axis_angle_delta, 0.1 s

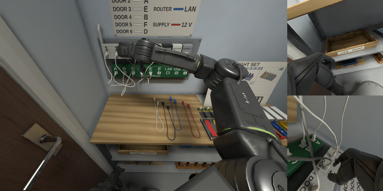R 669 -176 1167, 89 -41 -21, 42 91 0, 12, tips 13 22 104, 13 57 105, 6 37 56, -9 35 49, -18 34 45. L 265 17 661, -23 -32 -92, -97 13 20, 81, tips 13 10 103, 18 -89 104, 3 -90 105, -11 -90 102, -24 -88 86. Base. Head -24 40. Camera 130 -35 1326, 70 -31 -64, -41 -91 0

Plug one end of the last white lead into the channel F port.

right position: -3.6 -3.5 1.2; rotation: 0.41 0.91 0.00 6.9; gripper: 1.2; thumb: 0.0 0.0 0.1; index: 0.0 0.0 0.0; middle: -0.1 0.0 0.4; ring: 0.0 -0.1 0.4; little: 0.1 -0.1 0.2
left position: 0.0 0.0 0.0; rotation: 0.58 0.80 0.12 0.1
head: 0.1 0.0
